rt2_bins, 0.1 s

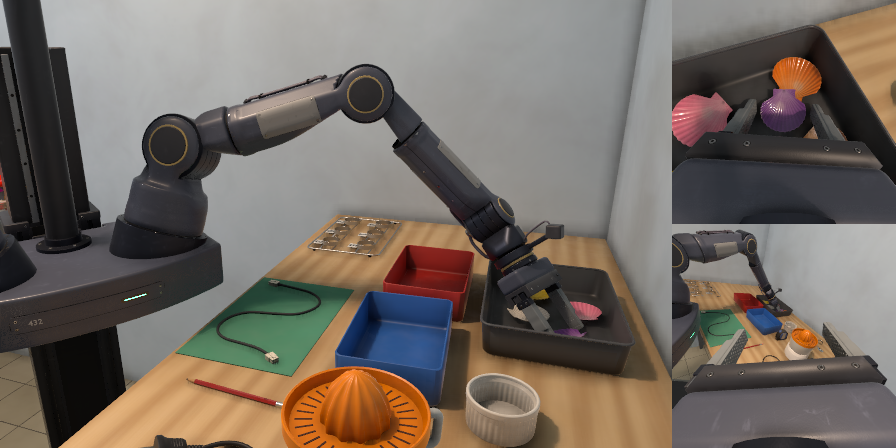R 427 -170 346, 14 98 -12, 92 -8 39, 110. L 573 630 22, 70 5 -71, 11 -99 4, 78. Base. Camera 957 -119 450, -77 56 -30, 59 80 -1

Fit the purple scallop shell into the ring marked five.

0 128 128 128 128 128 128 0 128 128 127 128 128 128 74 128 128 128
